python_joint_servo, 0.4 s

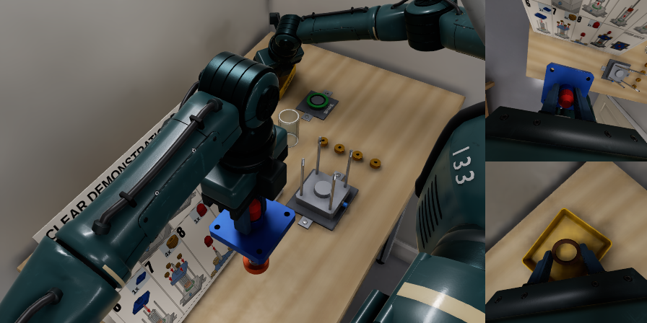R joints 70 29 -91 40 65 -48 48, 683 -361 30, 43 -18 -88, -41 -91 -1, 52. L joints 104 46 -83 130 108 -96 92, 317 142 304, 0 0 -100, 11 -99 0, 27. Torso joints 492. Base. Camera 88 381 794, 46 -47 -76, -76 -64 -6
right.servo_j([1.216, 0.507, -1.580, 0.705, 1.132, -0.840, 0.830])
right.gripper.move(0.052)
left.servo_j([1.808, 0.802, -1.457, 2.262, 1.880, -1.678, 1.600])
left.gripper.move(0.027)
torso.move(0.492)
base.move(0.000, 0.000, 0.000)

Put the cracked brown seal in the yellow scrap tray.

right.servo_j([1.220, 0.512, -1.579, 0.716, 1.130, -0.847, 0.834])
right.gripper.move(0.066)
left.servo_j([1.810, 0.801, -1.455, 2.262, 1.883, -1.680, 1.601])
left.gripper.move(0.000)
